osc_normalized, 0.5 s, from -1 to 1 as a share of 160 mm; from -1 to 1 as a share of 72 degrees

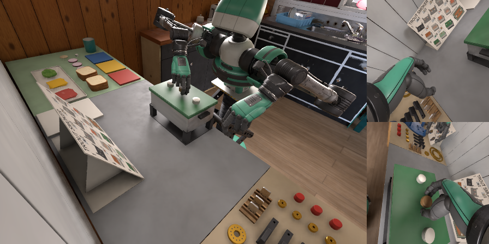R 458 73 195, 1 -2 -100, 42 91 -2, 41, tips 15 19 124, 24 74 125, 6 75 125, -10 41 62, -22 40 56. L 485 405 231, 0 0 -100, -97 26 0, 45, tips 15 -17 124, 24 -77 125, 6 -76 126, -10 -40 66, -21 -39 60. Base. Camera 904 668 638, -47 -60 -65, -82 57 7

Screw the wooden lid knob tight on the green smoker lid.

[0.004, -0.002, 0.007, -0.001, 0.008, 0.822, 0.15, 0.000, 0.000, 0.000, 0.000, 0.000, 0.000, 0.000, 0.000, 0.000, 0.000, 0.001, 0.010, -0.003, -0.002, 0.014, 0.000, 0.000, 0.000, 0.000, 0.000, 0.000, 0.07, 0.000, 0.000, 0.000, 0.000, 0.000, 0.000, 0.000, 0.000, 0.000, 0.000, 0.000, 0.000, 0.000, 0.000, 0.000, 0.000, 0.000, 0.000]
